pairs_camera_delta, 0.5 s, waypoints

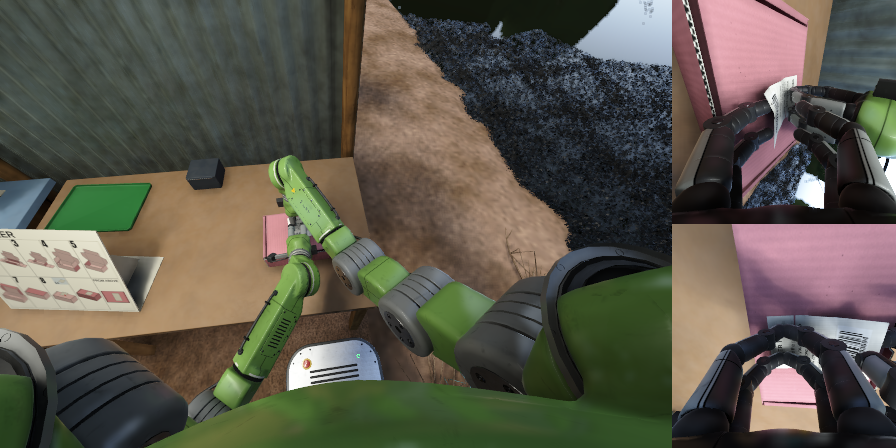R -131 -19 848, -1 46 89, 16 88 -45, 0, tips 19 -4 146, 18 5 146, -18 4 145, -18 -6 145. L -120 34 782, -15 -38 91, -10 -91 -39, 25, tips 18 20 146, 18 -21 147, -18 -20 146, -18 20 146. Base. Camera 807, 0 -52 -85

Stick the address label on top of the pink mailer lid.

R: position x=+2 y=+5 z=+8 rotation rx=-0.4 ry=+0.0 rz=-0.1 grip=+1 thumb thumb_x=+0 thumb_y=+25 thumb_z=-16 index index_x=+0 index_y=-36 index_z=-25 middle middle_x=+0 middle_y=-33 middle_z=-23 ring ring_x=+0 ring_y=+32 ring_z=-22 | L: position x=+2 y=+15 z=+0 rotation rx=-12.7 ry=+2.0 rz=-1.4 grip=-2 thumb thumb_x=+0 thumb_y=-1 thumb_z=+0 index index_x=+0 index_y=+2 index_z=-2 | base forward=+0 left=+0 turn_left=+0.0
